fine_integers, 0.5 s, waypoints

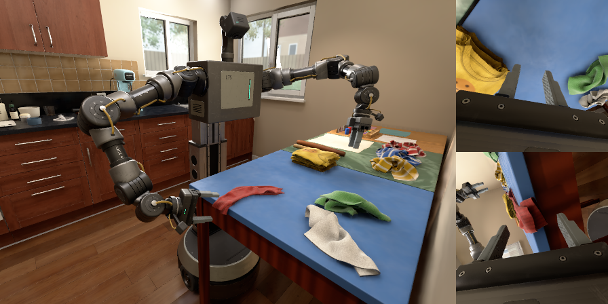R 394 -357 842, 21 94 -28, -7 -27 -96, 82. L 599 260 1001, 2 -17 -99, 65 -75 14, 39. Base. Camera 905 -738 1266, -71 62 -33, 66 75 2
39355,-35662,84245,-18406,2073,-1471,8234,59901,26025,100128,27914,10270,-593,3892,0,0,0

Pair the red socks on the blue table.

39896,-32521,84107,-17918,2011,-1501,8234,59879,26058,100135,27911,10269,-592,3892,2,-1,4
